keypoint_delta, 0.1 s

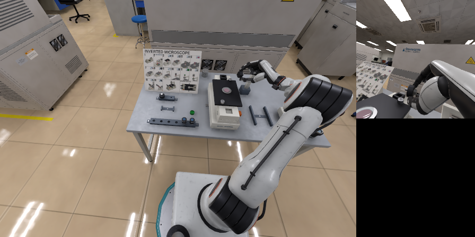R 412 500 725, -61 62 50, -5 -66 75, 19, tips 23 38 176, 23 92 178, 9 64 89, -14 61 80, -31 59 72. Base. Camera 1435, 0 80 60, 100 0 0

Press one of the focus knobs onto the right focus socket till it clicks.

R514554511512484535517503510t505534489i503468489m500499501r500500500l501500500 B500500500
